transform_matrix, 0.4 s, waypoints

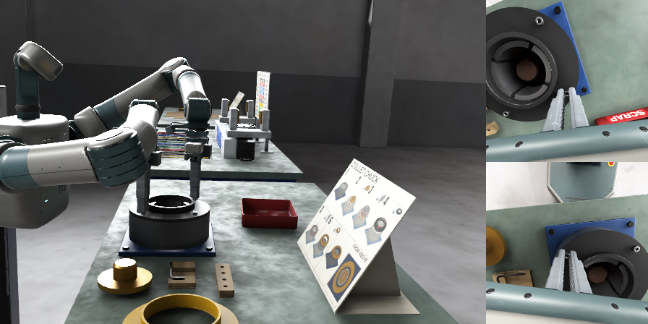R 414 -89 119, 0 0 -100, 6 100 0, 11. L 530 77 119, -1 0 -100, 2 100 0, 11. Base. Camera 756 -1365 520, -6 98 -20, 100 7 5
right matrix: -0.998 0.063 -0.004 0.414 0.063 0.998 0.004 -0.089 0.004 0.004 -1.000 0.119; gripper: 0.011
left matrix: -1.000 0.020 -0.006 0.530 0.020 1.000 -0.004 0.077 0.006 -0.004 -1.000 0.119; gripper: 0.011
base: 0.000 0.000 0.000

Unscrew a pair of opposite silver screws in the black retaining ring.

right matrix: -0.548 -0.836 -0.005 0.415 -0.836 0.548 0.000 -0.090 0.003 0.005 -1.000 0.119; gripper: 0.000
left matrix: -0.500 -0.866 0.002 0.530 -0.866 0.500 0.002 0.078 -0.002 -0.001 -1.000 0.118; gripper: 0.000
